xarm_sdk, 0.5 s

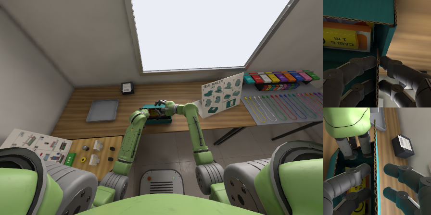R 538 13 218, 47 70 -53, 76 -1 66, 16, tips 19 -16 147, 18 17 146, -18 16 147, -18 -16 147. L 560 123 132, 68 0 -73, -7 100 -6, 1, tips 19 9 148, 18 -8 147, -18 -8 147, -18 9 147. Base. Camera 104 -2 835, 57 -1 -82, -2 -100 0
right.set_servo_cartesian([537.8, 12.7, 217.8, 129.2, -32.3, 122.7])
right.set_gripper_position(111)
right.move_thumb(18.8, -15.7, 146.8)
right.move_index(18.4, 16.7, 146.5)
right.move_middle(-18.4, 15.7, 146.9)
right.move_ring(-18.4, -16.3, 146.7)
left.set_servo_cartesian([559.7, 122.6, 132.1, -175.4, 42.6, -172.8])
left.set_gripper_position(7)
left.move_thumb(18.5, 8.9, 147.8)
left.move_index(18.4, -8.2, 146.9)
left.move_middle(-18.4, -8.2, 147.3)
left.move_ring(-18.4, 9.4, 146.7)
base.move(0.0, 0.0, 0.0)

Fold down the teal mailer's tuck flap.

right.set_servo_cartesian([537.8, 12.6, 217.8, 129.2, -32.2, 122.7])
right.set_gripper_position(0)
right.move_thumb(18.8, -4.3, 146.9)
right.move_index(18.4, 9.0, 146.5)
right.move_middle(-18.4, 13.8, 146.3)
right.move_ring(-18.4, -7.0, 146.8)
left.set_servo_cartesian([560.1, 122.3, 132.2, -175.3, 42.7, -172.7])
left.set_gripper_position(184)
left.move_thumb(18.5, 25.0, 146.5)
left.move_index(18.4, -22.2, 146.9)
left.move_middle(-18.4, -22.0, 147.2)
left.move_ring(-18.4, 23.7, 146.7)
